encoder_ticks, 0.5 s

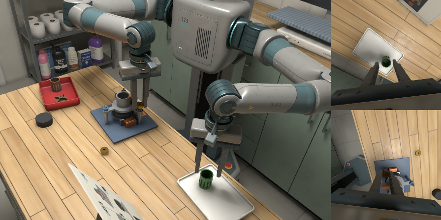R joints 99 9 -84 98 -80 96 -148, 531 59 104, 1 0 -100, 85 -53 1, 25. L joints 101 58 -93 98 97 -95 68, 602 393 76, -1 0 -100, 46 -89 0, 52. Torso joints 619. Camera 1188 658 777, -63 -47 -62, -63 78 5
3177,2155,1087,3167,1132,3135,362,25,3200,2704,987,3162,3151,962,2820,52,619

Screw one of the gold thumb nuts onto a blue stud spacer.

3217,2156,1034,3163,1168,3088,1164,0,3201,2703,987,3160,3152,961,2819,52,618
